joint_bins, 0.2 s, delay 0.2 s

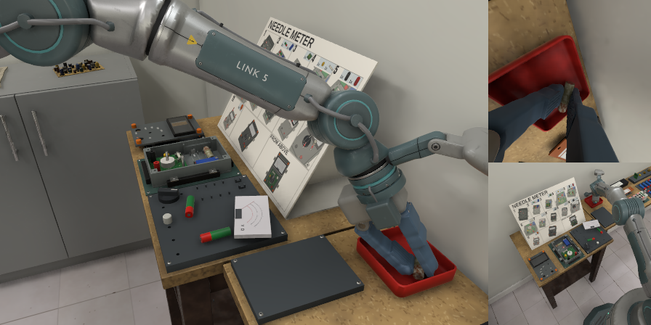R joints 35 73 45 -24 32 129, 721 -550 9, 30 -47 -83, 44 -70 56, 12. Torso joints 162. Base. Camera 282 -766 431, 46 73 -50, 84 -55 -3

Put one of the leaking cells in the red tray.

128 128 128 128 129 128 76 128 128 128 128
